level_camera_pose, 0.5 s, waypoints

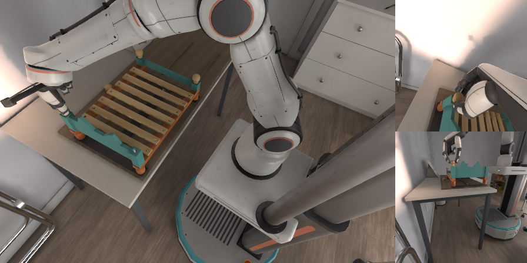R -405 629 475, 1 100 0, -70 1 71, 25, tips 22 43 177, 34 89 179, 9 90 179, -14 57 94, -31 55 85. Base. Camera 1617, 7 84 54, 100 -8 0
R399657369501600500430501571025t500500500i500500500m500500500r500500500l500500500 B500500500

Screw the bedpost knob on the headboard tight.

R399657369500600500451500587009t501514496i499494497m500493497r500500494l501501494
